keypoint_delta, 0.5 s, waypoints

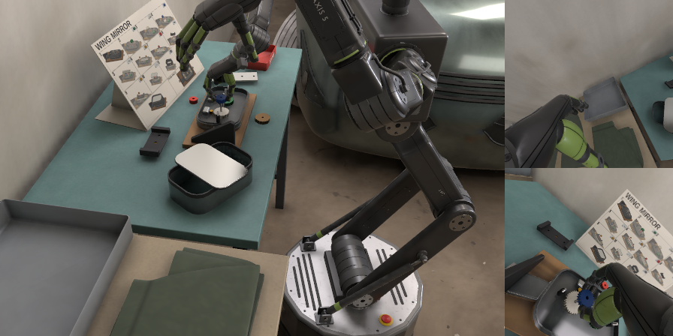R -89 875 1411, 1 100 1, -98 1 18, 27, tips 15 25 124, 24 66 126, 6 67 125, -10 42 56, -22 42 51. L -53 438 833, 0 100 0, 100 0 9, 96, tips 15 12 123, 21 -106 124, 4 -106 125, -13 -107 122, -28 -104 102. Base. Camera 1791, 1 63 77, 100 -1 0

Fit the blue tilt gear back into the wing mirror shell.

R500510500484500502514500497t502523493i498487496m500489496r500500500l501500500 L500500500 B500500500
